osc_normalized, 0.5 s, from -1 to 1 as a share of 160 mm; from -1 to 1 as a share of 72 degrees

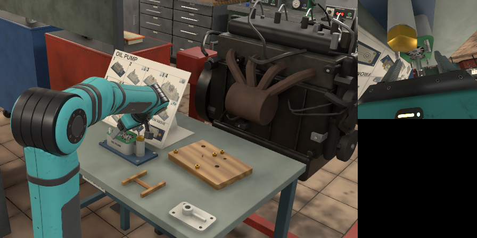R 541 391 911, -3 66 -75, -100 -5 0, 85. Camera -257 -671 1583, 64 64 -42, 71 -70 4

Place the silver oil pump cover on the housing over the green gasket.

[-0.062, -0.245, 0.256, -0.002, -0.002, -0.054, -0.54]
